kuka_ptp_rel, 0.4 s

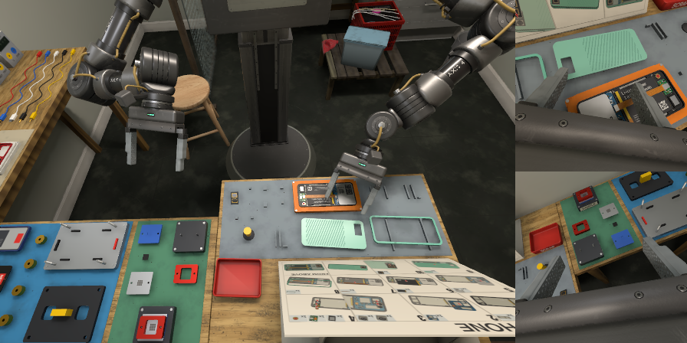R joints 41 44 -59 134 39 -104 -144, 542 -292 206, 74 -19 -64, -24 -97 1, 110. L joints 74 42 -114 104 -2 -33 -94, 605 168 46, 66 -41 -62, -57 -82 -6, 88. Torso joints 753. Camera 874 -42 675, -52 -3 -85, 5 100 -6

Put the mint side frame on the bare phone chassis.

R: PTP_REL {A1 -0.14, A2 0.06, A3 -0.12, A4 -0.05, A5 -0.08, A6 0.25, A7 0.20}
L: PTP_REL {A1 4.09, A2 1.79, A3 -2.69, A4 -10.04, A5 -2.88, A6 24.24, A7 -8.52}
SET_torso({t1 1.5})
